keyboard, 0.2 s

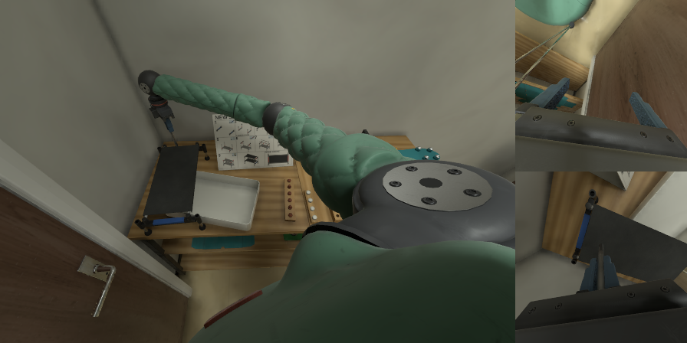R -397 569 734, 0 100 -1, 64 -1 -77, 11. L -295 956 -185, -25 87 42, -90 -5 -44, 110. Base. Head -38 50. Camera 1653, 0 77 64, 100 0 0

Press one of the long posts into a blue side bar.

R> a45 r4 w18 e1 x11
